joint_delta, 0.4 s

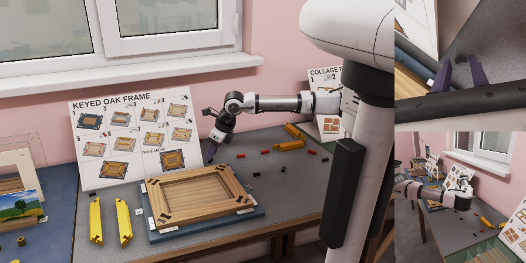R joints 42 83 -94 107 -104 67 18, 769 163 40, 26 29 -92, 75 -67 0, 32. Torso joints 623. Base. Camera -177 466 613, 87 -23 -44, -28 -96 -5

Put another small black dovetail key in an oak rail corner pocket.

R501486482500474483505500 B500500500
